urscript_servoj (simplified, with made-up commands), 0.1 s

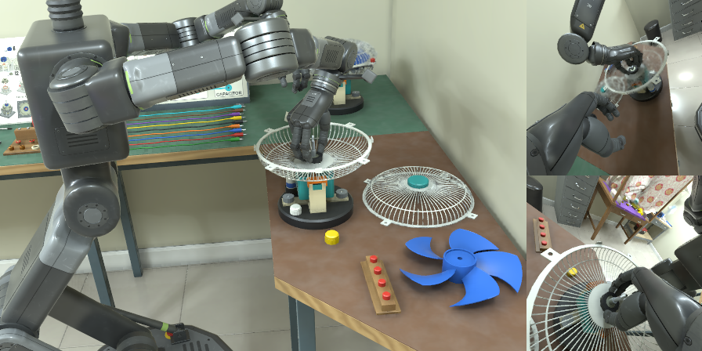R joints 103 12 -118 66 -57 108 18, 464 -140 146, -1 -1 -100, -87 -50 1, 32, tips 15 23 124, 24 70 125, 6 70 125, -10 42 56, -22 42 51. L joints 75 38 -57 97 88 -77 -14, 490 95 228, 0 0 -100, -37 93 0, 37, tips 15 -21 124, 24 -72 125, 6 -73 125, -10 -40 66, -21 -39 60. Torso joints 314. Camera 110 -1194 688, 19 86 -47, 96 -26 -7
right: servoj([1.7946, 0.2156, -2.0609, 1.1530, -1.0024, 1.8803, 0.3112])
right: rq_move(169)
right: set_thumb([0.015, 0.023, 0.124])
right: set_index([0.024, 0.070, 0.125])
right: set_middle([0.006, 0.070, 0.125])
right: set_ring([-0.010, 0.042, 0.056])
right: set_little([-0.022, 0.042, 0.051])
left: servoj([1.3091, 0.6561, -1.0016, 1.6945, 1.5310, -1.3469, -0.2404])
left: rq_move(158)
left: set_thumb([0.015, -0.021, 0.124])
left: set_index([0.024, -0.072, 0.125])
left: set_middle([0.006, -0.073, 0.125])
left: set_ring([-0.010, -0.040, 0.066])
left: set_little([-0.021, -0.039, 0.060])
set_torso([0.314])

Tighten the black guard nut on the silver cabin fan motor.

right: servoj([1.7661, 0.2925, -2.0294, 1.0947, -0.8272, 1.8022, 0.6775])
right: rq_move(209)
right: set_thumb([0.017, 0.043, 0.119])
right: set_index([0.022, 0.060, 0.123])
right: set_middle([0.005, 0.060, 0.122])
right: set_ring([-0.011, 0.042, 0.056])
left: servoj([1.3092, 0.6562, -1.0015, 1.6953, 1.5312, -1.3471, -0.2396])
left: set_thumb([0.015, -0.020, 0.124])
left: set_index([0.023, -0.071, 0.125])
